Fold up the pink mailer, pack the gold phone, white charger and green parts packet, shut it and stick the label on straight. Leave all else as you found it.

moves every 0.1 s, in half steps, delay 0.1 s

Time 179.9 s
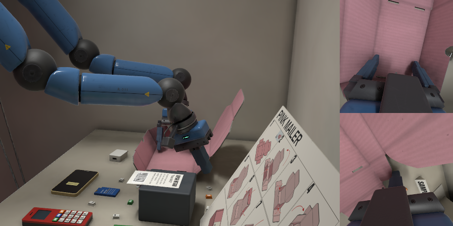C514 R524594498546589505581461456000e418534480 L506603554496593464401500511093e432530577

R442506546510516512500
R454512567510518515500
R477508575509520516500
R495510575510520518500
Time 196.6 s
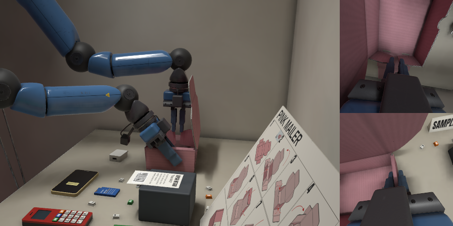C514 R509598516566575491488499401014e399543486 L508591569500600498401500512015e429532575

hold
hold
hold
R501510502
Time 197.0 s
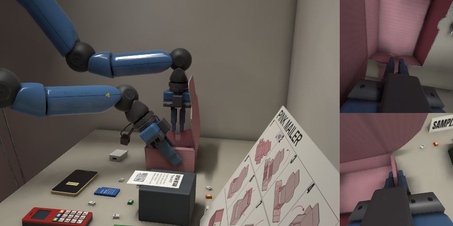C514 R509598516566575491488499401014e399543486 L508591569500600498401500512015e429532575

R501522502
R500530500
R499540498
R499550498
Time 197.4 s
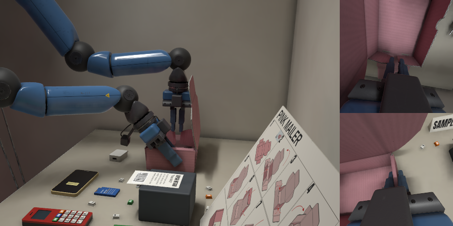C514 R509598516567574491488499401014e400542486 L508590569500600498401500512015e429532575

R499554498497504503505
R499552498496504501504
hold
hold
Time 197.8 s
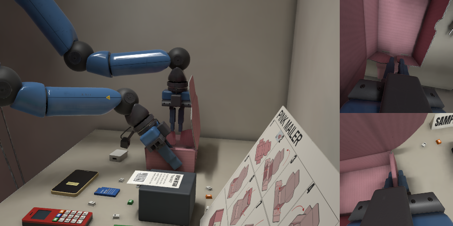C514 R509600516566575492488499401014e401542486 L507590569500600498401501512015e428532575

R500542497
R500526497
R500512497
R500508500
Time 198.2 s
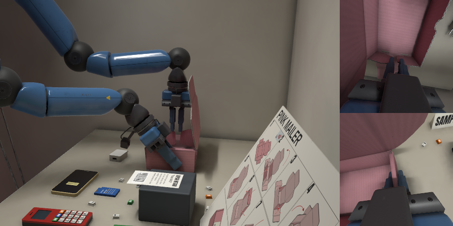C514 R509601516565575492488499401013e400542486 L507590569500600498401500512015e428533575

R500508500
hold
hold
R498508479 L498502479
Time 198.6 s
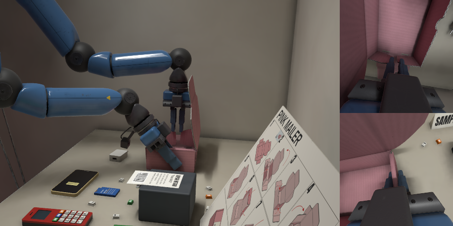C514 R509601516565575491488499401013e400542486 L508591569500600498401500512015e428533575

R493508454 L494502455
R489508431 L488504437
R487508417497502497500 L485502424
R486508412 L486502418
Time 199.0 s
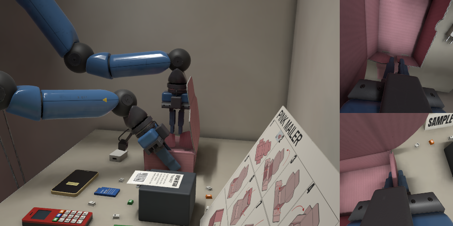C514 R507601507565575491488499401014e395545480 L506591559500600498401500512015e427533570

R488508414 L487502419
R491508427 L490504432
R492508444 L492504450
R496508467 L495504473
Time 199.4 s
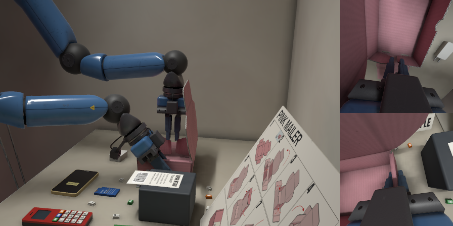C514 R504601491565575491488499401013e389547475 L504591543500600498401500512015e426533564

R500508484
hold
L500502500
L500498500500500497500
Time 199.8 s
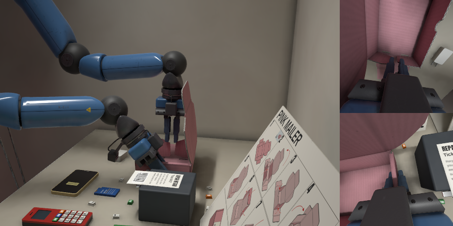C514 R504601489565575491488499401013e389547475 L503591541500600498401500512015e426533564

R507508499497500497500 L506476500498498486500
R512508505497498497500 L511452501494496474500
R511508504 L523448493494496474500
L538458486496498480500
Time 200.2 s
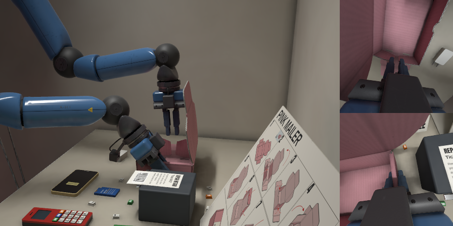C514 R505601489565576491489499401013e390547475 L504584541513599495401513510015e422536565

L562460474495500481500
L580456464495500478500
L589454459493500477500
L587460463495500478500
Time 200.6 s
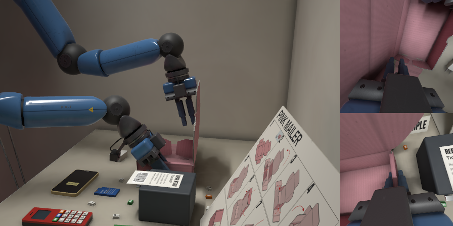C514 R505601489565576491488499401013e390547475 L518574534528596492405529509015e425533563

L577478474496500480500
L562502484496500483500
L558526491497500484500
L560540494498500486500
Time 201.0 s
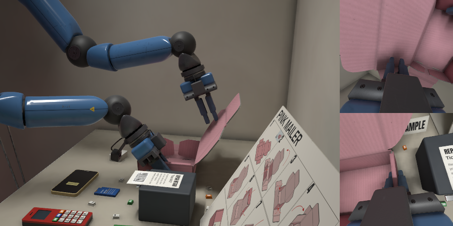C514 R505601489565576490487498401013e391547476 L534572529541591489409542508015e433527560

L551550496498500488500
L540554498498500491500
L526554499499500493500
L516548500
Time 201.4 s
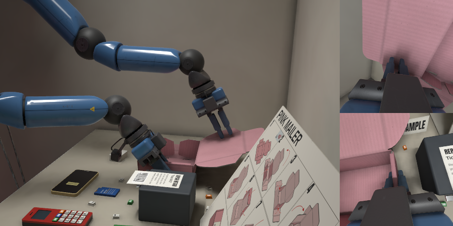C514 R505601489565576490487498401013e391547476 L543583528547587488413548507016e440520558

L506532500
L501506502
L491470502501500504500
L479438502502500509500
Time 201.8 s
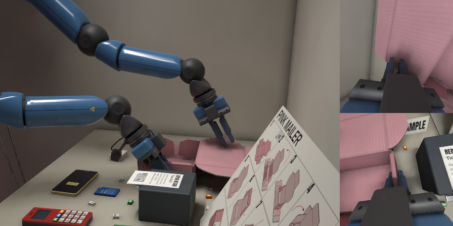C514 R505601489565576491488498401013e391547476 L544584528548587488413549507015e441519558

L464430504500500513500
L454440507500498516500
L452462514500496516500
L448484523499492517500
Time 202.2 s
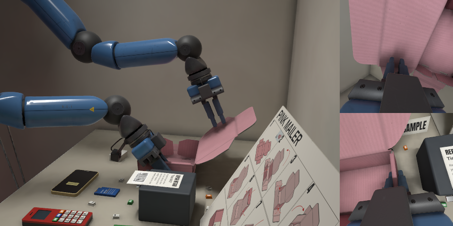C514 R505601489565576491488498401013e391547476 L536572530540591489409541507015e437523559

L432502537493484519500
L416512550490478522500
L406516556490476522500
L406514556490476522500
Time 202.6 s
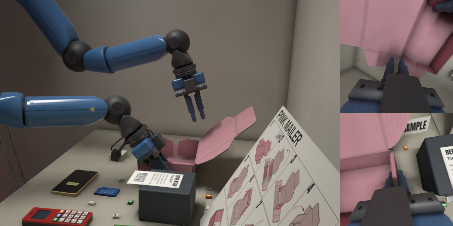C514 R505601489565576491488498401013e390547476 L520573539529595488404528493015e429531564

L406516556491478523500
L413514552490478522500
L445510531494486515500
L479504510498496507500
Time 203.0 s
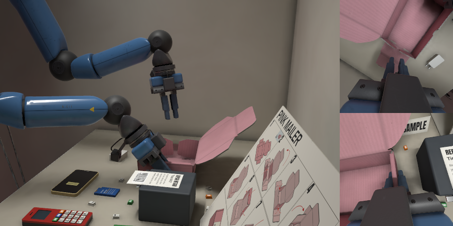C514 R505601489565576491488498401013e391547475 L501575550517597485404513475015e417539571

hold
hold
hold
hold
L500498500
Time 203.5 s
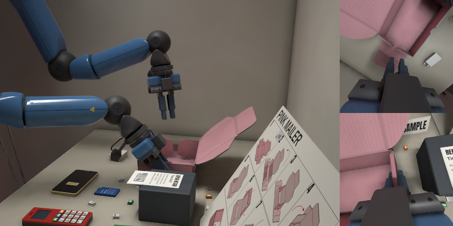C514 R505601489565576491488498401013e390547475 L500576550516598484404512475015e415540571

L500498500
hold
hold
L503506516501484504540
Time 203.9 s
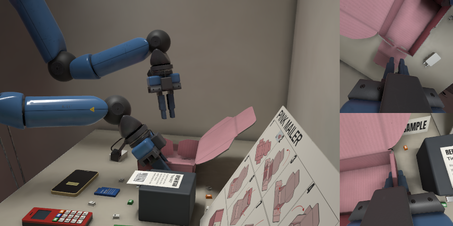C514 R505601489565576491488498401013e391547475 L500575550516598484404512475015e415540571

L506512532501470510540
L508512538500466513540
L508512538502466512540
L508514535501466510540
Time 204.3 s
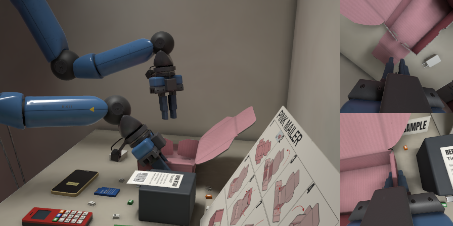C514 R505601489565576491488498401013e391547475 L501577557512599488411505455025e417539573

L506514532501466510540
L506512529501466510540
L508514525501468510533
L508516522501466510500
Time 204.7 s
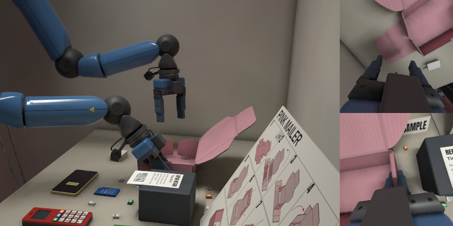C514 R505601489565576491488498401013e391547476 L503581564506599491427498432090e421537575

L507516518502466509500
L507514512501466507500
L508516509501466507500
L508522506501466507500
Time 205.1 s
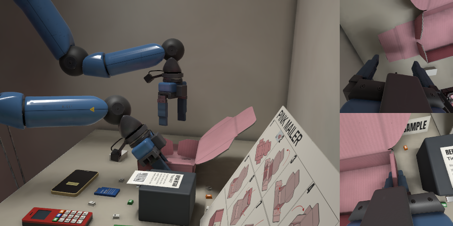C514 R505601489565576491488498401013e391547475 L504584567503600492445495417094e423536575

L509526505501466507500
L510532502501466507500
L510540499501466504500
L512554498500464503500
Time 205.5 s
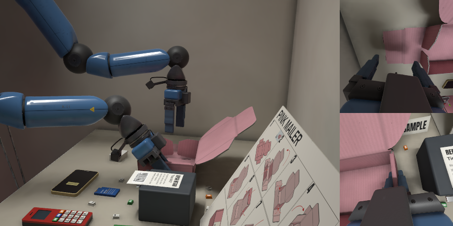C514 R505601489565576491488498401013e391547475 L506592568499600493472493404094e427533575

L512562495500466503500
L509558495501478502500
L505546493500490500500
L501528486
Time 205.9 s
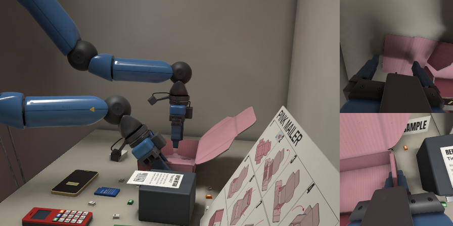C514 R505601489565576491488498401013e391547475 L508604567498600493490493401094e430531575

L499508480
L497502481
L499498490
L500486494496500498500
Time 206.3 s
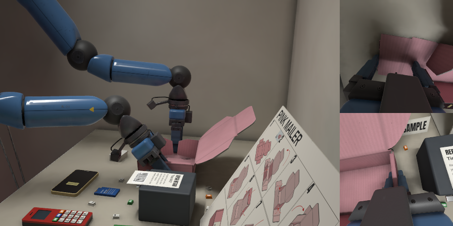C514 R505601489565576491488498401013e391547475 L508604565499600494490493401094e430531574

L499472493
L497464487495500497500
L499462480495502497500
L498462473495502497500
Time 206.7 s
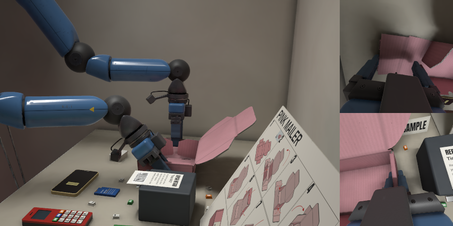C514 R505601489565576491488498401013e390547475 L508598564501600491490492401094e428533574

L497464469493500498500
L496470464493500498500
L495480457493500498500
L493496445492500496500
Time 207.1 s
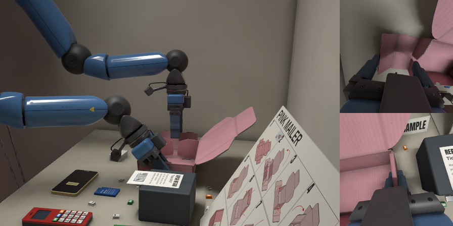C514 R505601489565576491488498401013e391547475 L507590557504599489490490401094e426534572

L494514440
L495542454
L498570479491502502500
L500592494
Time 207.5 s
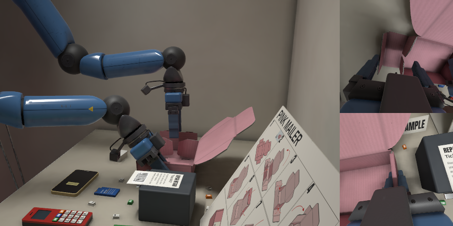C514 R504601489565576490487498401013e391546476 L506589550506599491491492401094e425534569

L507582505490502503500
L506532500
L498504494
L497480490496500495500
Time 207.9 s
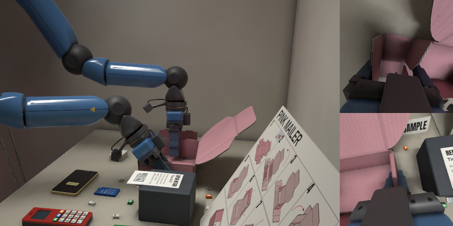C514 R506601489565576491489498401013e390547475 L507603550503599486490487401094e426534570

L497466487
L498456479499500496500
L497452466499500496500
L494458450498500494500
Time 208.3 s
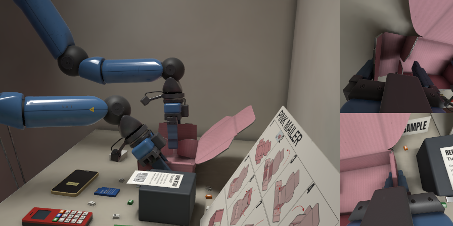C514 R506601489565576491489498401013e391547475 L506594546507599486489487401094e423536569

L494468437498500494500
L493488433498500494500
L494494440496500495500
L497464469496500495500
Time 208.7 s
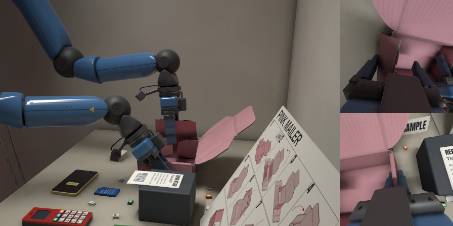C514 R505601489565576491488498401013e391547475 L504589535511598486489487401094e422536565

L502428496498500494500
L502420509499500496500
L502434514497500497500
R500508500 L505454525497500497500
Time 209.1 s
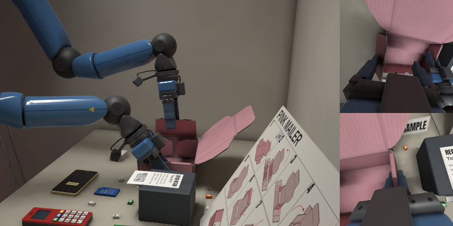C514 R505601489565575491488498401013e390547475 L504573534515598484488486402094e421536565

L505472537500500497500
L509488560499500496500
L510498583496500495500
L510504593496498495500
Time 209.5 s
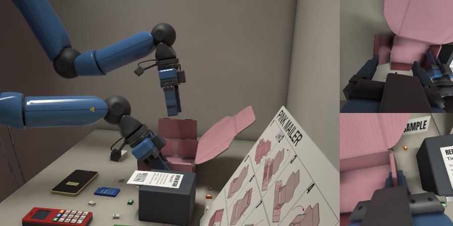C514 R505601489565576491488498401013e390547475 L506570547518597482488484402094e420538570

L512504592498498494500
L511506590498500494500
L511506585498500494500
L508504553
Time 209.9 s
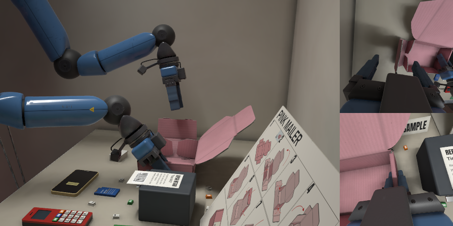C514 R505601489565576491488498401013e390547475 L508571566523595480487483402094e418539578

hold
hold
hold
hold
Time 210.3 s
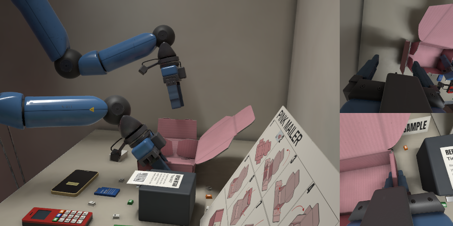C514 R505601489565576491488498401013e390547475 L508571569523595480487483402094e418539579

L504510523497502500460
L506522542493504501460
L504532533493502501460
L503538510493502501500
